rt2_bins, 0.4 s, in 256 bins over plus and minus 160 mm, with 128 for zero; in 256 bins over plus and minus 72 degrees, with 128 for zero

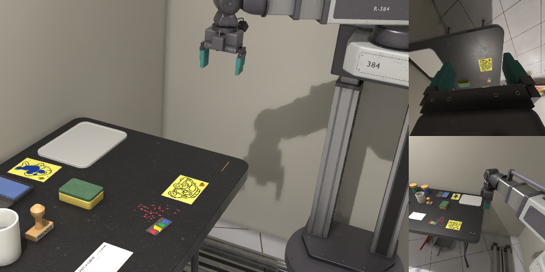R 329 -432 271, 0 0 -100, 0 100 0, 94. Base. Camera 1651 52 775, -83 -32 -46, -40 92 7

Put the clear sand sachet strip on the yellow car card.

0 136 126 128 127 126 121 0 128 128 128
